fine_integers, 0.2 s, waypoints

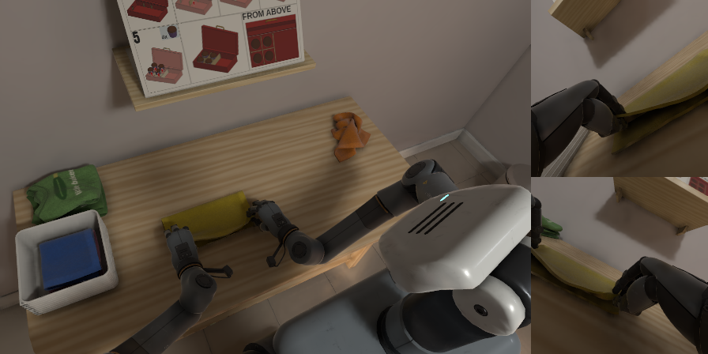R 509 -67 802, 56 21 -80, 82 -2 56, 3, tips 15 38 123, 24 57 124, 6 58 125, -13 56 121. L 534 151 802, 58 0 -82, -82 1 -58, 1, tips 16 -37 124, 24 -54 126, 6 -56 125, -13 -54 121. Base. Camera 66 227 1757, 48 -34 -81, -46 -88 10
50884,-6686,80218,19041,19863,8184,268,1482,3848,12284,2442,5726,12444,560,5805,12508,-1337,5593,12097,53412,15139,80236,-18602,18792,-5941,137,1629,-3711,12420,2410,-5432,12571,560,-5565,12520,-1323,-5449,12117,0,0,0

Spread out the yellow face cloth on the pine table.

51601,-6609,80818,19037,19864,8190,2029,1714,2859,12349,2519,6459,12444,560,6437,12448,-1421,6476,12097,54036,15039,80636,-18599,18796,-5941,1452,1685,-3215,12320,2474,-6215,12287,560,-6121,12418,-1390,-6137,12122,1,0,7
